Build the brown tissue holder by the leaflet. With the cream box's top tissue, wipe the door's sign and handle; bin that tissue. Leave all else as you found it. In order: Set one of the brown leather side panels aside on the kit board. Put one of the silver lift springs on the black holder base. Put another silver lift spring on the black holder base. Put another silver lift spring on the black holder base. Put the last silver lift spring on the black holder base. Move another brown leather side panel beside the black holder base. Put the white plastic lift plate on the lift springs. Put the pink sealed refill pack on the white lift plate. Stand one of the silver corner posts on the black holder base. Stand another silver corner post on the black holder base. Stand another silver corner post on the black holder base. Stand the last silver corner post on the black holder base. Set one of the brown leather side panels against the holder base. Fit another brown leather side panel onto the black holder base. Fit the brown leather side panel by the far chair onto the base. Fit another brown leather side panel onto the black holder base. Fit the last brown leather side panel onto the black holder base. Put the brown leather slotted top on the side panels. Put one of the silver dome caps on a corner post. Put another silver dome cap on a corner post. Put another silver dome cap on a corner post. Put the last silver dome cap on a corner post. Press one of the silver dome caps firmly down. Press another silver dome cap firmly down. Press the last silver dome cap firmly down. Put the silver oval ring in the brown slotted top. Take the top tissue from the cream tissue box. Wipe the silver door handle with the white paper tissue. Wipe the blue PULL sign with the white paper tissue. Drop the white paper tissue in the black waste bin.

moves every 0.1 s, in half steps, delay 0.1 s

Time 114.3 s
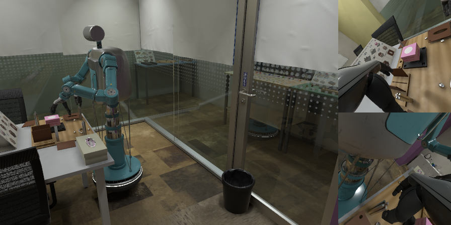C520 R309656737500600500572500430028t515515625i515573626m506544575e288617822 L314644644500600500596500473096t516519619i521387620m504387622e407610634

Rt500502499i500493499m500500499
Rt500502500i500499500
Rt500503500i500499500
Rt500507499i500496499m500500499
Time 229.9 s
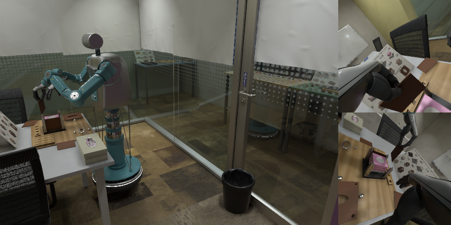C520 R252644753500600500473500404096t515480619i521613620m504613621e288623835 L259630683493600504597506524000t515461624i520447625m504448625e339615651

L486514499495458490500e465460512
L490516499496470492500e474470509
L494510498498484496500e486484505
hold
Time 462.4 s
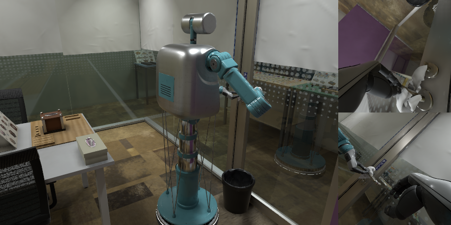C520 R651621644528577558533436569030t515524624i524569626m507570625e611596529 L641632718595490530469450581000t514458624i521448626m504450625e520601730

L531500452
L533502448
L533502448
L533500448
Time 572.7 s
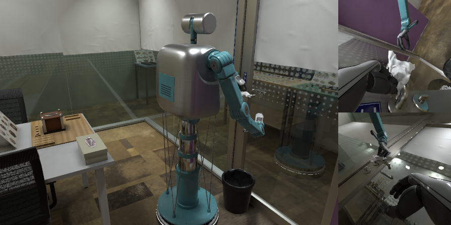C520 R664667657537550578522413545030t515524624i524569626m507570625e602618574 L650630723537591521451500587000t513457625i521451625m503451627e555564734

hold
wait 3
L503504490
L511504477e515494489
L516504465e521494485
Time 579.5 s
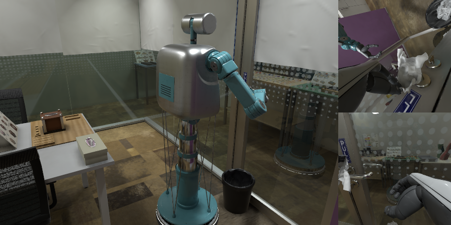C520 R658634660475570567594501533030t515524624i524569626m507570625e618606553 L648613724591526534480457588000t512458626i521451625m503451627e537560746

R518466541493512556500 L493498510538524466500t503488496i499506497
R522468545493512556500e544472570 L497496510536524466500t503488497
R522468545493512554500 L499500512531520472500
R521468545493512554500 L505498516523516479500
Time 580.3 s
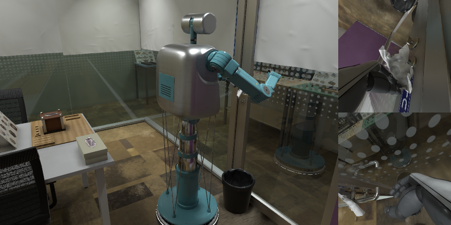C520 R665620677442544569570569516030t515524624i524569626m507570625e631595580 L650611729598490516481436575000t512458626i521452625m503451627e534567745

R505490516497504518500 L513500511
R502496504
hold
hold
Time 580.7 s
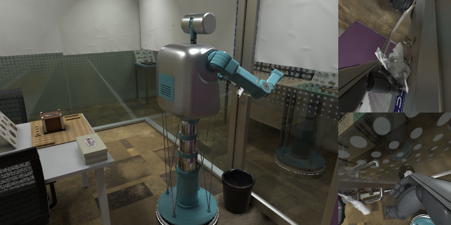C520 R666618680438538569562577513030t515524624i524569626m507570625e633591587 L652611731598490516481436575000t512458626i521452625m503451627e537565745

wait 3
L504500502
L506500504
L506500504
Lt504486496i499506498m501505497
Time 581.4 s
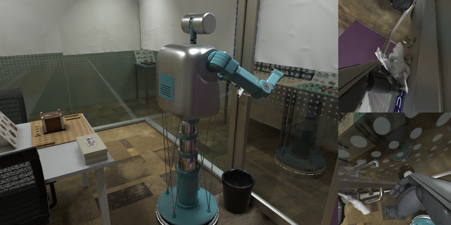C520 R665618680439538569563577513030t515524624i524569626m507570625e633591587 L652611731598490517481436575000t512458626i521452625m503451627e537565744

Lt504485495i499507497
Lt504483495i499508497m502506497
Lt504482494i499510496
L506508502t504481494m501508496
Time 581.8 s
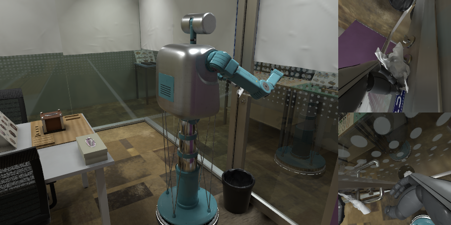C520 R665618680439538569563577513030t515524624i524569626m507570625e633591587 L652610731598489517480436574000t513457626i522451625m504450627e537565744

L506526504
L506540504
L504544504
L504528504
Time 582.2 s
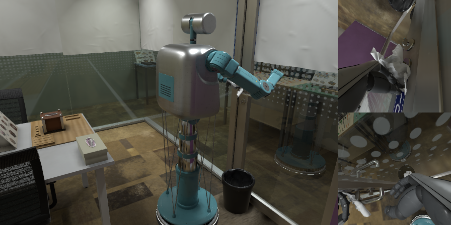C520 R665618680439538569563577513030t515524624i524569626m507570625e633591587 L652617731598489516481436575000t512457625i522452625m502451627e538570743

L504498504
L504470504m502507496
L504458504
L506470502
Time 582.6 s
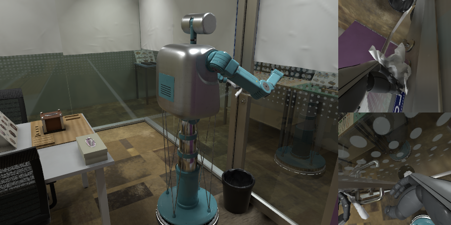C520 R666618680439538569563577513030t515524624i524569626m507570625e633591587 L652613731598490517481436575000t512457625i522452625m503450627e537567744

L506504502
L504530504
L504542504
L504528504
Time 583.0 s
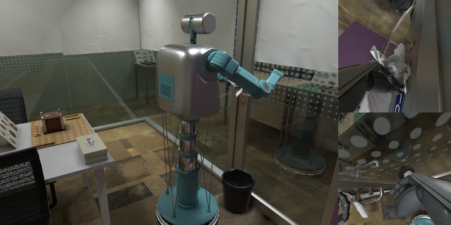C520 R666618680439538569563577513030t515524624i524569626m507570625e633591587 L652616731598489516481436575000t512457625i522452625m503450627e538568743

L504496504
L504472504
L504458504
hold
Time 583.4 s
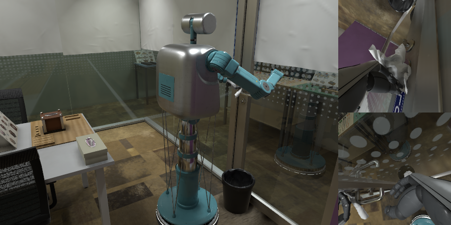C520 R666618680439538569563577513030t515524624i524569626m507570625e633591587 L652615731598490517481436575000t512456625i523452625m503450627e538569743

L504502502
L504530502
L504542504
L504528504
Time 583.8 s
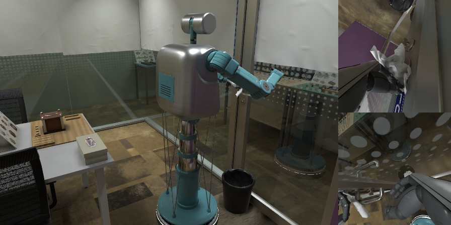C520 R666618680439538569563577513030t515524624i524569626m507570625e633591587 L652617731598489516481436575000t512457625i522452625m503450627e538570743

L504496504
L504472504
L504458504
L504462502
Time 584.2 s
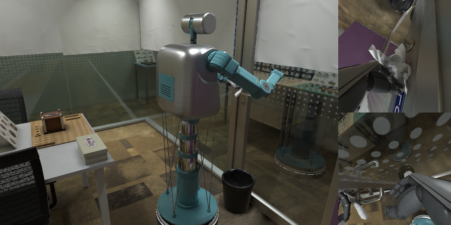C520 R666618680439538569563577513030t515524624i524569626m507570625e633591587 L652613731598490517481436575000t512456625i523452625m503450627e537568744

hold
L504494504
hold
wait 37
Le500506498
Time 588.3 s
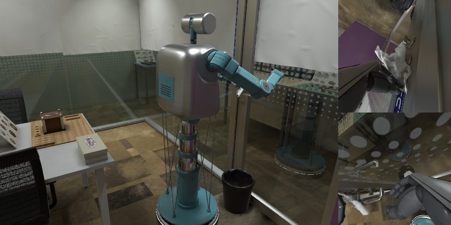C520 R666618680439538569563577513030t515524624i524569626m507570625e633591587 L652611731598490516481436575000t512456625i523452625m503450627e537566744

Le496512498
Le496514498
Le496516498
Le496518496
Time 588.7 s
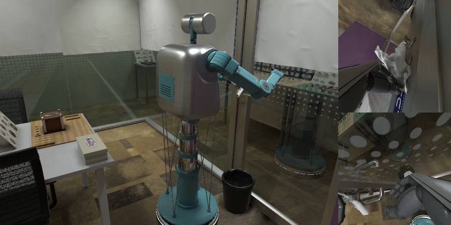C520 R666618680439538569563577513030t515524624i524569626m507570625e633591587 L652611731598490516481436575000t512456625i523452625m503450627e536568744

Le496516496
Le496514496
Le496516496
Le496518496
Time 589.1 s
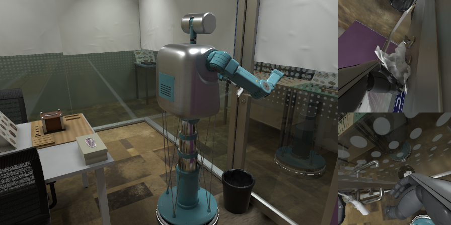C520 R666618680439538569563577513030t515524624i524569626m507570625e633591587 L652611731598490516481436575000t512456625i523452625m503450627e534573743

Le496516496
Le496520494
L504496502e496522492
Le496522492
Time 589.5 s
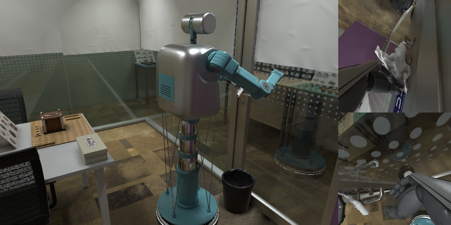C520 R666618680439538569563577513030t515524624i524569626m507570625e633591587 L652611731598490516481436575000t512456625i523452625m503450627e533576743

Le497526490
Le497532486
Le497534484
Le497536482
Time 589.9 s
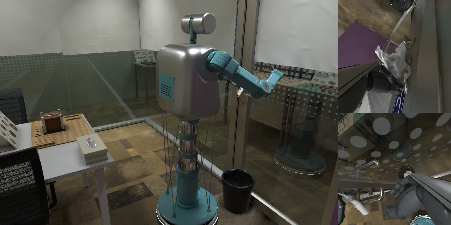C520 R666618680439538569563577513030t515524624i524569626m507570625e633591587 L652611731598490516481436575000t512456625i523452625m503450627e531583740

L506498502e499540478
Le500544472
R502502500502500496500 L500496500e497540474
R500504494503498484500 L485486491494498500500e482520493
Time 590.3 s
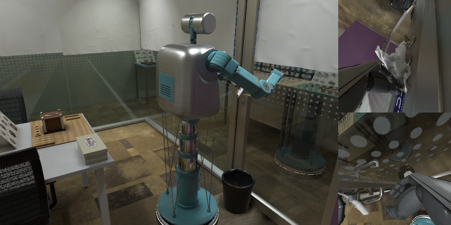C520 R666618680439538569563577513030t515524624i524569626m507570625e633591587 L652611731598490516481436575000t512456625i523452625m503450627e530591735

R497506486504494468500 L475478481484498499500t504485495i498507497m501507497
R493506480504490456500 L479474479468494498500t503489497i498505498m501506497
R491506478505488450500 L491474480454490499500t503490497
R491508476507486446500 L499472484446490499500
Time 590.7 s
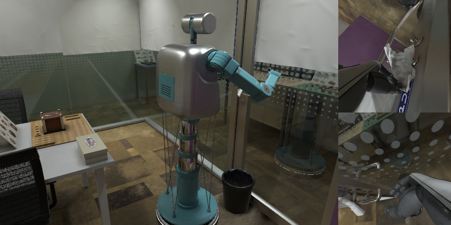C520 R665620677445549568577562518030t515524624i524569626m507570625e631595581 L649607728598492520479446581000t512457625i522452625m503451627e526592736

R491510476507488444500 L501470486444490497500
R489510477507488444500 L501470484444488497500
R489510477507486446500 L501470484442488497500
R491510476507488446500 L501470484442488497500
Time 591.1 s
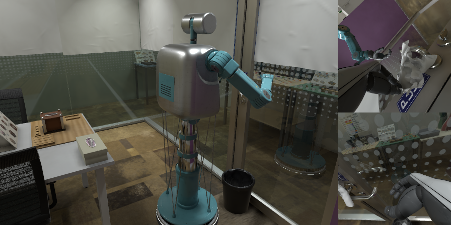C520 R664622672465566566594520529030t515524624i524569626m507570625e626601566 L649600725595502531470487594000t512457625i521452625m503451627e525594734

R491512476507488446500 L501470484444488497500
R489512475507488446500 L503470486444488495500
R489512475507488446500 L503472486444486495500
R491514476507488446500 L505474484444484495500
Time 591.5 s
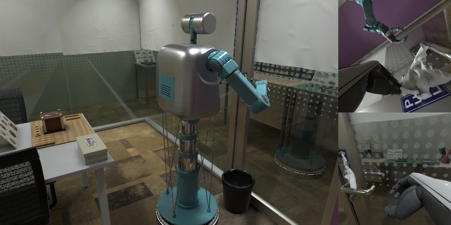C520 R662625666488573567591481538030t515524624i524569626m507570625e619605556 L649595722592514536461528588000t512457625i521452625m503451627e525594735

R491514476507486446500 L507474486446482495500t503489497
R491514474507488444500 L511476485446478495500
R489514475507488444500 L513476485448476493500
R489516477507488446500 L515478485448474493500i499505498
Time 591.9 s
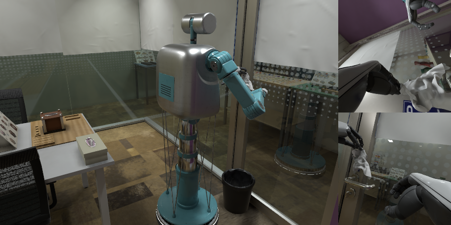C520 R661627662508571570574449543030t515524624i524569626m507570625e612609551 L650590720588525540453558567000t512457625i522452625m503451627e527591736

R491516476507488446500 L517480485450474493500
R493516476505488446500 L517480485450474493500
R493516478505490450500 L515480485450472493500
R493514482506490458500 L515480487448472493500
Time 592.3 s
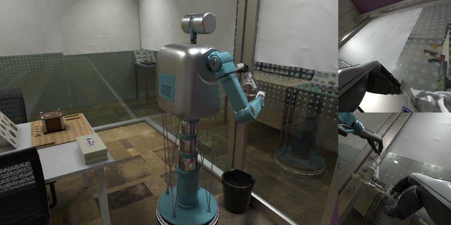C520 R660630656531558575539420546030t515524624i524569626m507570625e598615549 L654586716581539544447581526000t512457625i521452625m503451627e536597728

R495512486504492470500 L517480487450472493500t503487496i499506497
R498506492 L517478487450472495500t503489497i499505498
R500502498500500496500 L515480487454474495500t503488497i499506498
L512484491462480494500t503487496i499507497e542504458
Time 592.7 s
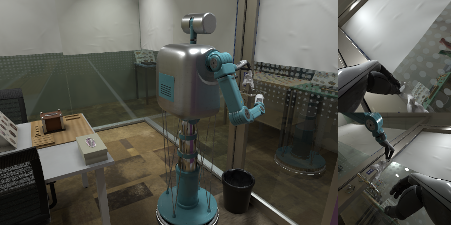C520 R659632654537550578522414545030t515524624i524569626m507570625e595617549 L657582714574552543450585483000t512457625i521452625m503451627e547602715

L508490494472484496500e531494476
L504494498t503490497i499506498
L502496498496498500500
L500500500
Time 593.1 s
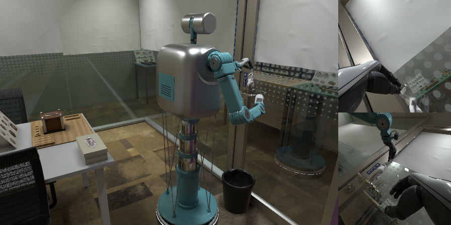C520 R659632654538550578521414545030t515524624i524569626m507570625e595617550 L659580712571557540454582465000t513456625i522450625m503450627e551601712

hold
hold
hold
R500498500
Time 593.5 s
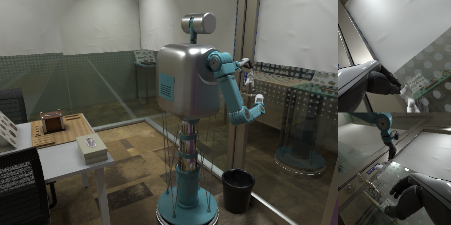C520 R659632654537550578522414545030t515524624i524569626m507570625e595617550 L659580712571558540454581464000t513457625i522451625m503450627e551601712

R502496502
hold
R500500500
hold
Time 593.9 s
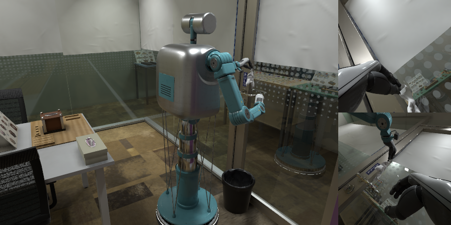C520 R659632654537550578522414545030t515524624i524569626m507570625e596617550 L659580712571558540454581464000t513457625i522451625m503450627e551601712

hold
R500504500 L500504500e499512490
R500516500e500516502 L502514500e501534474
R500530500e502528500 L502528500e500554464
R500540500e504536498 L502542500e500566462
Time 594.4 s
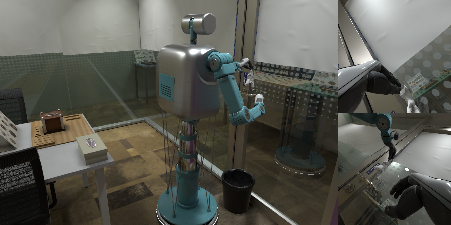C520 R659633654537550578522414545030t515524624i524569626m507570625e596618550 L659582712571558540454581464000t513457625i522451625m503450627e551604710

R500550500e504542500 L500550502e498570460
R500552500e504544502 L500552502e498568464
R500548500e504542500 L500548500e500560472
R500542500e504540498 L500544500e503556478
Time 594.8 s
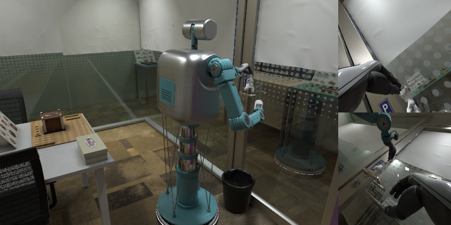C520 R659644654537550578522414545030t515524624i524569626m507570625e596629549 L659593713571558540454581464000t513457625i522451625m503450627e550621701

R500542500e504540498 L500540500e505554478
R500542500e504542498 L500542500e505554478
R500544500500500502500e504542498 L500542500e505554480
R502542500e504542498 L500544500e505554480
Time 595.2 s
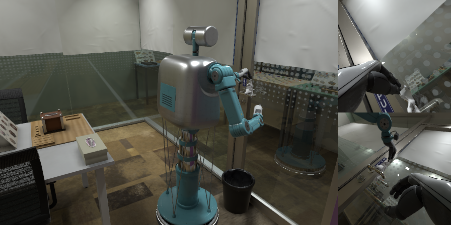C520 R659652654537550578522414545030t515524624i524569626m507570625e597635549 L659601713571558540454581464000t513457625i522451625m503450627e551630697

R500542502e504542498 L500542500e505552480
R500542500e502542498 L500542500e505552478
R500542500e502542498 L500542500e505552478
R500542500e504542498 L500542500e507552476
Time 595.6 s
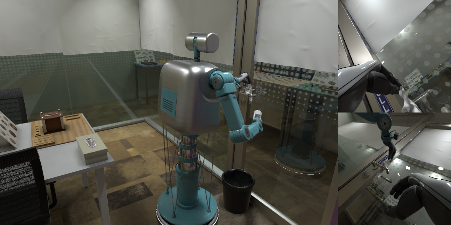C520 R660663654537551578522414545030t515524624i524569626m507570625e598647549 L659612713571558540454581464000t513457625i522451625m503450627e552644692

R500542500e504542498 L500542500e506552472
R500536500e504540496 L500536500e508550469
R500524500500500498500e506538492 L498524498e512544471
R500512500e506522494 Le510526471
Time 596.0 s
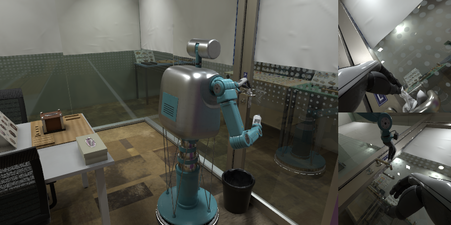C520 R660671654537551578522414545030t515524624i524569626m507570625e599655548 L659620713571558540454581464000t513457625i522451625m503450627e553655686

R500504500
hold
hold
R500502500
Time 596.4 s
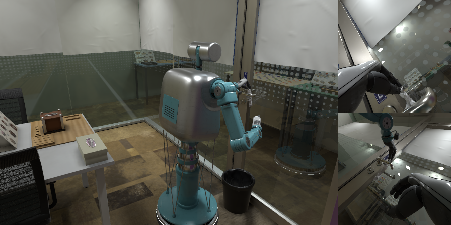C520 R659671654538550578521414545030t515524624i524569626m507570625e599656547 L658620712571558540454581464000t513457625i522451625m503450627e554656684

hold
hold
hold
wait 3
L481508491501498490500e474514495
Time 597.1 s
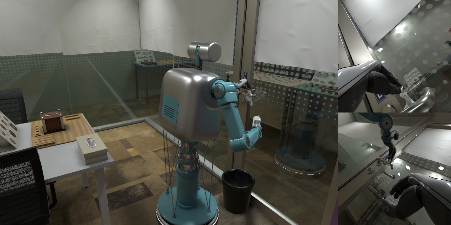C520 R659671654537550578522414545030t515524624i524569626m507570625e599656547 L659620712571558540454581464000t513457625i522451625m503450627e554656684

L463518480501498480500e448526493
L457524476503498476500t503489497e435530492
L461524478503496474500t503487496i498507497e437524489
L465528482502496466500t503486496i498508497m501506497e437520489
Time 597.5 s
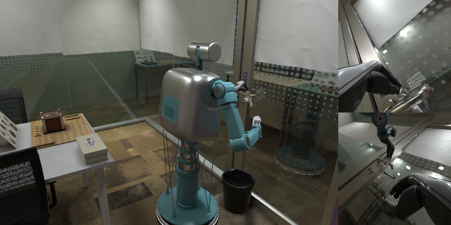C520 R659671654537550578522414545030t515524624i524569626m507570625e599656547 L652623709578547542466587465000t513457625i522451625m503451627e542661682

L467534484504496460500t503484495i498510496m501507497e442516507
L477542487504496456500t504483494m502507496e462508540
L488546495503498454500t504482494i499511495m502508496e488498569
L498546504505496450500e518488567
